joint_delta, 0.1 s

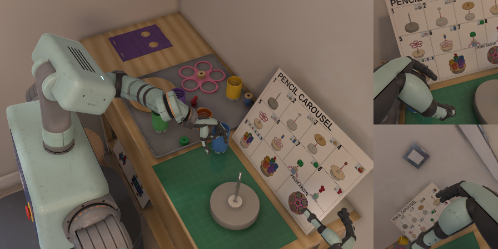R joints 10 79 28 97 -75 66 -131, 495 -403 367, 24 97 -6, 90 -25 -37, 81, tips 13 -10 103, 18 89 104, 3 90 105. L joints 54 37 -45 124 57 -96 126, 488 8 129, 9 -58 -81, -99 -16 1, 37, tips 13 -5 104, 13 -73 105, 5 -36 62. Torso joints 210. Base. Camera 49 -641 1116, 30 58 -75, 89 -45 1

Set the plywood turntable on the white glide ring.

R500500500501500500500500 L478574538545531478537501t500501500i500500500m500500500
